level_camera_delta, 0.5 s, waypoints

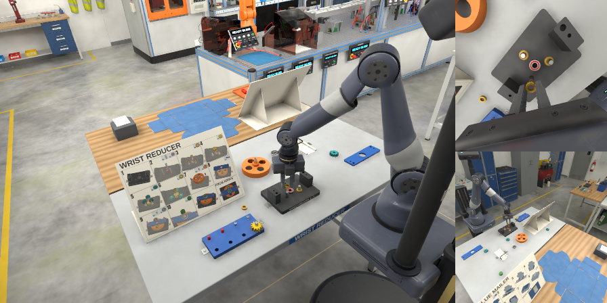R 167 753 867, 1 100 1, 100 -1 2, 21. Base. Camera 834, -4 56 83, 100 8 0

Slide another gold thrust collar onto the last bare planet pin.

R501536498500500500479
